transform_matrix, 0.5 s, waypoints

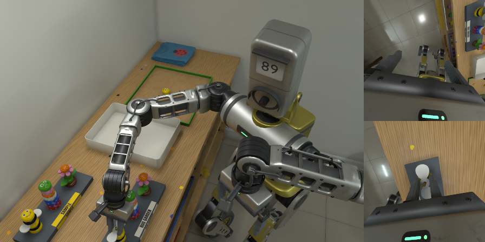R 580 -113 106, 22 14 -97, 53 -85 0, 24. L 359 186 400, 0 0 -100, 0 -100 0, 110. Base. Camera 707 410 1069, -44 -58 -69, -80 61 1
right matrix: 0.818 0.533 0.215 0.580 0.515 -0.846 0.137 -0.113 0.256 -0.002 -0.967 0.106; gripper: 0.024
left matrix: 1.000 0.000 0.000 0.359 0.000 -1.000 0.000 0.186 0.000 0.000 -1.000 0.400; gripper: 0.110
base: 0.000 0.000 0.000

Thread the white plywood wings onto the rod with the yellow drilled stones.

right matrix: 0.819 0.532 0.216 0.580 0.514 -0.847 0.138 -0.113 0.256 -0.002 -0.967 0.095; gripper: 0.016
